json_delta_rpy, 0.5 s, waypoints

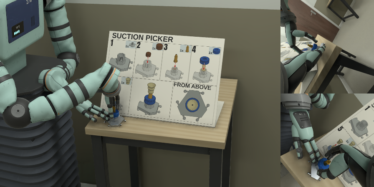R 405 1 44, 1 0 -100, -21 98 0, 43, tips 14 13 104, 20 69 105, 5 67 105. L 304 7 -15, 11 24 -97, -99 -2 -12, 25, tips 47 -87 63, 23 -121 81, 4 -129 86. Base. Camera 1040 -1273 827, -34 82 -45, 93 36 -5

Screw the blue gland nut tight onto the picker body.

{"right": {"position": {"x": 1.6, "y": 0.2, "z": -0.4}, "rotation": {"roll": 0.3, "pitch": 0.8, "yaw": 40.9}, "grip": 0.34, "thumb": {"thumb_x": -1.7, "thumb_y": 9.4, "thumb_z": 0.0}, "index": {"index_x": 0.0, "index_y": -11.4, "index_z": 0.0}, "middle": {"middle_x": -0.1, "middle_y": -8.6, "middle_z": 0.0}}, "left": {"position": {"x": -1.3, "y": 3.0, "z": -16.7}, "rotation": {"roll": 1.2, "pitch": 6.4, "yaw": -0.4}, "grip": 0.13, "index": {"index_x": 5.0, "index_y": 26.0, "index_z": 19.0}, "middle": {"middle_x": 7.5, "middle_y": 16.7, "middle_z": 13.7}}, "base": {"forward": 0.3, "left": 0.2, "turn_left": -0.1}}
